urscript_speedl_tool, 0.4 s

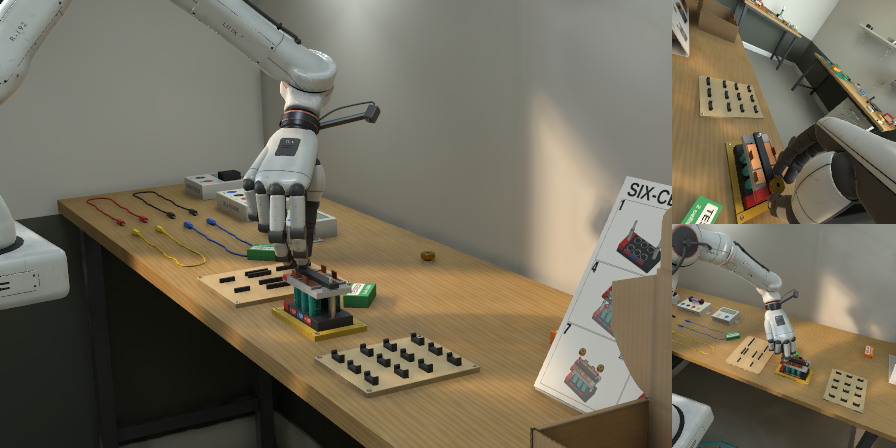R -73 464 1714, 0 100 1, -31 1 -95, 25, tips 21 44 176, 34 91 178, 9 89 177, -13 58 86, -31 57 77. Camera 567, -1 24 97, 100 3 0

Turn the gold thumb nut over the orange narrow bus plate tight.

speedl(in_tool([-0.001, 0.005, -0.001, 0.00, 0.00, -1.96]), a=5)
rq_move(206)
set_thumb([0.000, 0.000, 0.000])
set_index([0.000, 0.000, 0.000])
set_middle([0.000, 0.000, 0.000])
set_ring([-0.003, 0.000, 0.005])
set_little([0.002, 0.000, 0.009])
